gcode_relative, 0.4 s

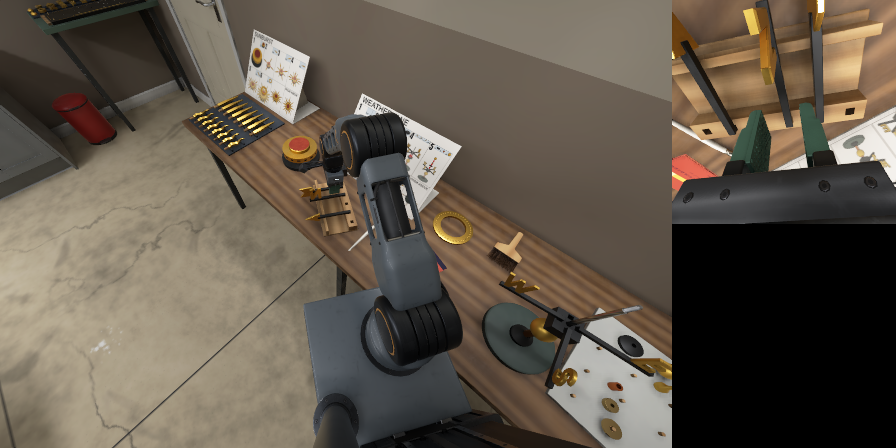R 595 29 99, 0 0 -100, 100 -1 0, 32. Base. Camera 8 151 786, 52 -12 -84, -22 -98 0

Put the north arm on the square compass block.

G91 G1 X0.0 Y0.2 Z-6.6
